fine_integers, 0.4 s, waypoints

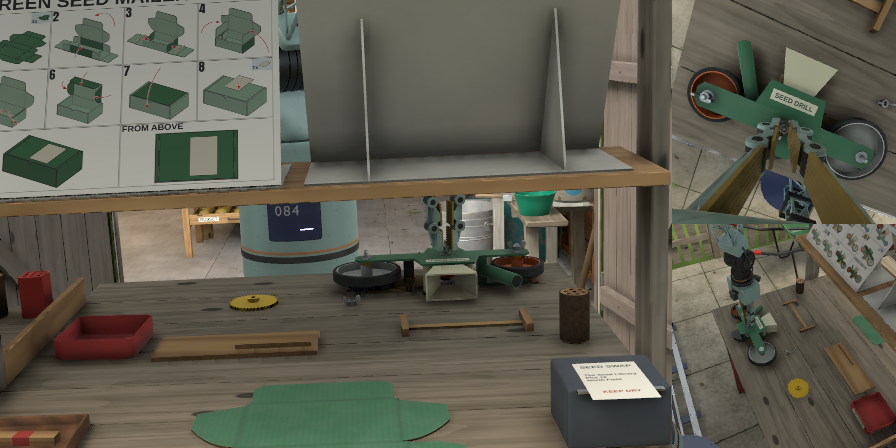R 570 315 942, 0 0 -100, 25 -97 0, 15. Camera 2398 170 1363, -98 -3 -21, -2 100 -5
56963,31451,94223,31134,3922,46,1475

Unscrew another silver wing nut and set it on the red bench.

56974,31447,94196,30973,5413,37,101
